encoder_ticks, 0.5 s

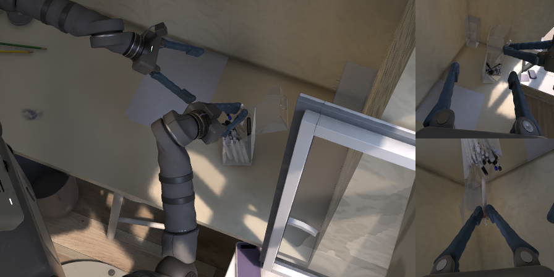R joints 49 -4 -49 99 38 -111 76, 635 112 279, 78 21 -59, -25 97 0, 8. L joints 98 75 -102 125 -125 39 20, 573 245 299, 69 -45 -57, -54 -84 0, 124. Camera 225 -593 1805, 18 40 -90, 91 -42 0
2609,2000,1485,3175,2480,789,2917,8,3165,2905,889,3468,625,2496,2275,124

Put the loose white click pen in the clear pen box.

2572,2045,1419,3132,2399,930,2911,25,3165,2905,889,3468,625,2496,2275,124
